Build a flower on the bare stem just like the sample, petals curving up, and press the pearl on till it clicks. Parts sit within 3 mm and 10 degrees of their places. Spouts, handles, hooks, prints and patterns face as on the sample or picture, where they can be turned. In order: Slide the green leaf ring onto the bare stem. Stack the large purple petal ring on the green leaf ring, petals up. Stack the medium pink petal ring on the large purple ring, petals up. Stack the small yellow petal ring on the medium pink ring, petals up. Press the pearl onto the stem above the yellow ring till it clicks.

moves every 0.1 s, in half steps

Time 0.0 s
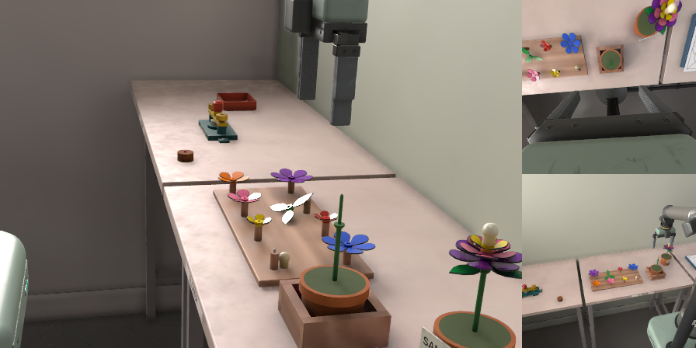C518 R519547446500600500524500403110e434467425

R500500500500500500497
R500502506
R500506514500498498488
R497514532500494496500
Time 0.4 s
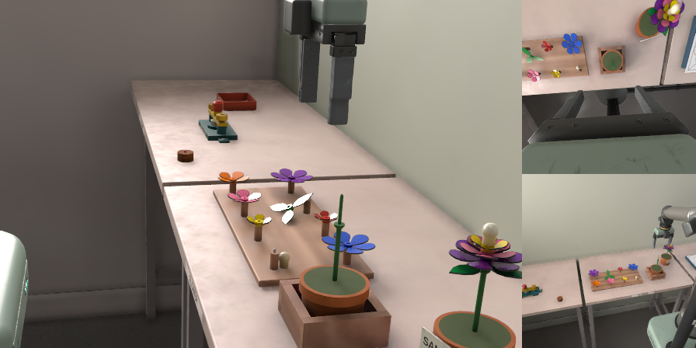C518 R519548448501600500525500403095e434467425

R497522552500490492485
R499532570498486488500
R496540584498484488485
R494544594500484486500
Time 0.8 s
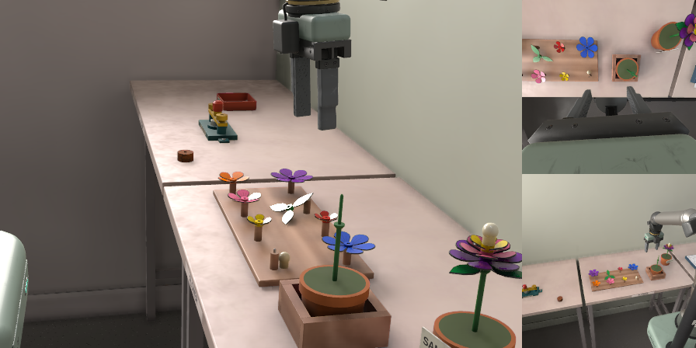C518 R518555464509600500535496407065e435467428

R496546596500484486484
R496546596500484486500
R496546596500482486485
R494548594498482486500
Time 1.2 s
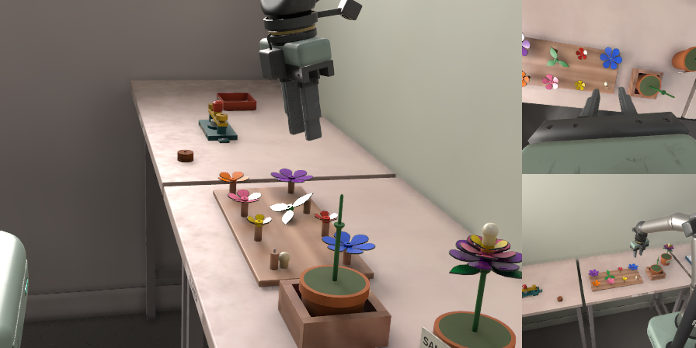C518 R517566486520598501547491412034e439469435

R496550594500484486491
R496550594500484486500
R496552592500484486500
R496556592500482486500
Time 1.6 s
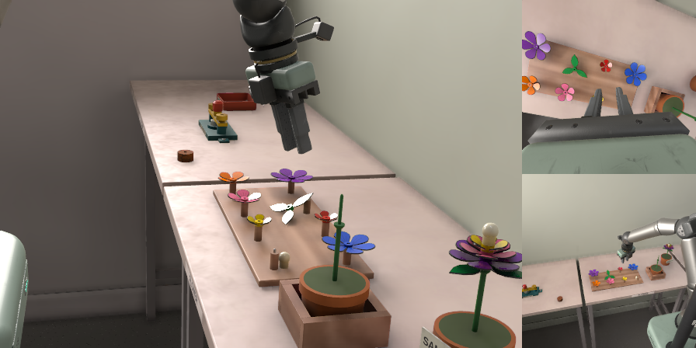C518 R517578507530595504556486419025e446474446

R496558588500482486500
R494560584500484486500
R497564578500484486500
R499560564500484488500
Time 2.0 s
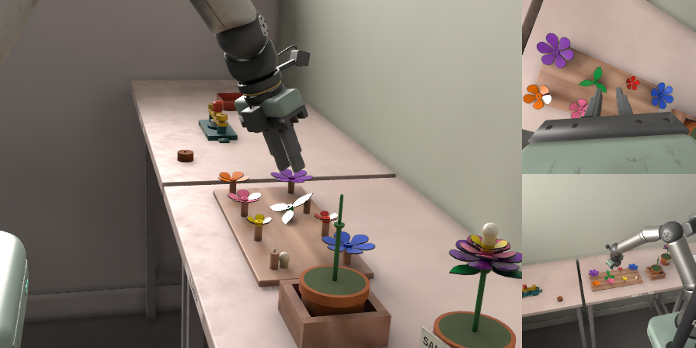C518 R516590523538592507564480426025e450482460

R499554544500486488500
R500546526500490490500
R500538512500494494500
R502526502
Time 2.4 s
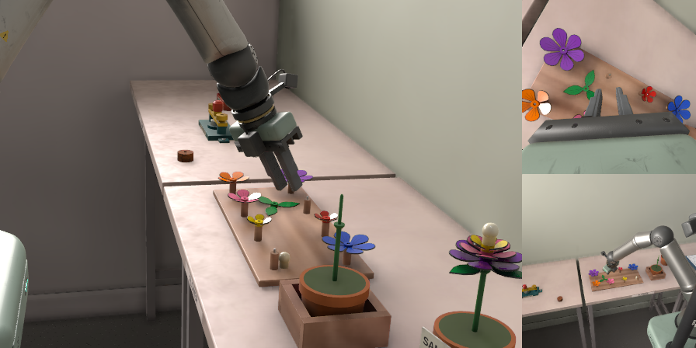C518 R516601530543590510568475431025e450488470

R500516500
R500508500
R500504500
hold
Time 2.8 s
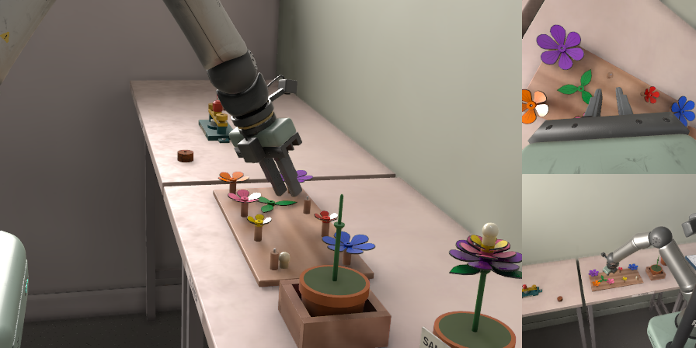C518 R516603530543589510568475431025e450489471

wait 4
R500496500
R500490500498500502500
R498482502498500508500
R494478508498502516497
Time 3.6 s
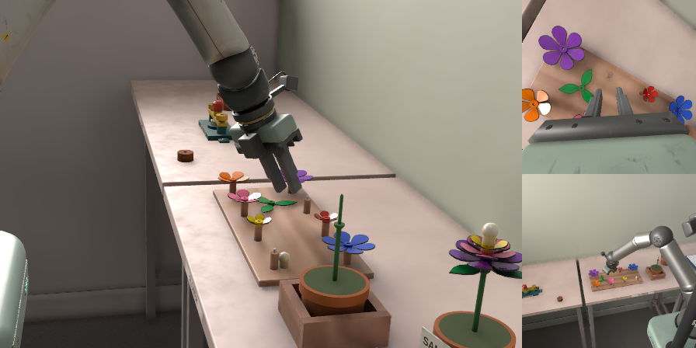C518 R515601530541591510569476431025e451488469

R488482518496504526500
R481492530493506534500
R477506538493506536500
R475516542493504536500
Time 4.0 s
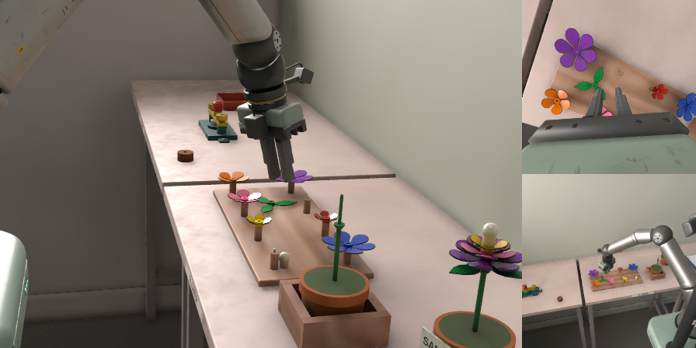C518 R512599536519598504570489429022e461493468

R479524534493504532500
R488528522494504526500
R492532510498502516500
R498534502
